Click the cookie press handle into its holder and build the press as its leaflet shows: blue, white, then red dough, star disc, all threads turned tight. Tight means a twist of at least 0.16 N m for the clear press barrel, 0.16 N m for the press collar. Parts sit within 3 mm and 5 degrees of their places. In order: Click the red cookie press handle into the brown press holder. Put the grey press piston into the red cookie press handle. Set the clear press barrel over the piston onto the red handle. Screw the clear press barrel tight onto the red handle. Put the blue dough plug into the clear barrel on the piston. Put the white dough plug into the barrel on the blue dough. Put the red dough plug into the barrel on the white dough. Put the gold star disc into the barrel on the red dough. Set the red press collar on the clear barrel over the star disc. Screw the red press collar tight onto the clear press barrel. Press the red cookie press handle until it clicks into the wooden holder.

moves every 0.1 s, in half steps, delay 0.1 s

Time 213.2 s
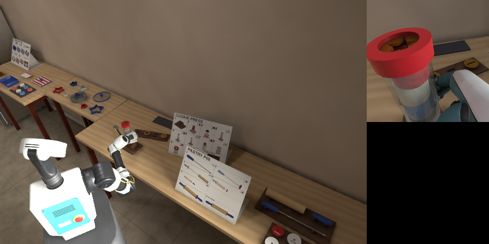C540 R384819593459571557581500559047t514516624i524577625m505578625r490540559l479539553e400807474

hold
hold
R499502497r499501498l500501499
R499512497
R496518498
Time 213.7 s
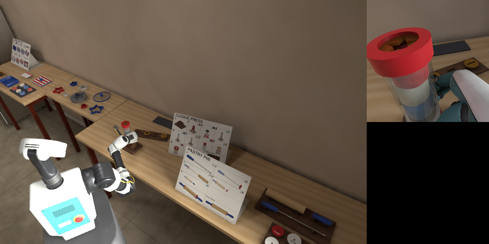C540 R384820593459571558581499559047t514516624i524577625m505578625r490541557l478541551e400807474

R496522498r500502499l500501499
R496528500
R495532502
R495534502
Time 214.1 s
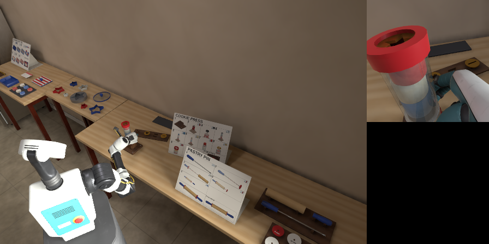C540 R384821593459569559581498559047t516516624i525577625m506578625r490543556l478542551e400807474

R495534502
hold
R494532503
R496524503
R497514501
